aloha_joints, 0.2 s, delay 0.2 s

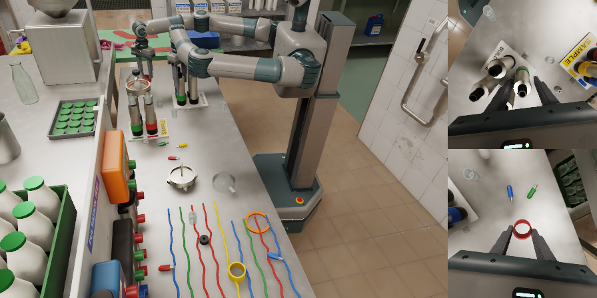R joints 93 23 -99 45 -83 87 -39, 808 -283 96, 0 0 -100, 87 -49 0, 52. L joints 95 2 -89 80 94 -92 45, 606 -102 143, 0 0 -100, 55 84 0, 62. Torso joints 600. Base. Camera 531 1359 888, -9 -77 -64, -100 9 4
[1.653, 0.034, -1.552, 1.394, 1.642, -1.606, 0.781, 0.49, 1.629, 0.399, -1.726, 0.786, -1.443, 1.510, -0.681, 0.40, 0.600, 0.000, 0.000, 0.000]

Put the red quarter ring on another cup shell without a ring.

[1.775, 0.170, -1.459, 1.509, 1.762, -1.728, 0.783, 0.49, 1.819, 0.481, -1.725, 1.081, -1.362, 1.639, -0.457, 0.36, 0.600, 0.000, 0.000, 0.000]
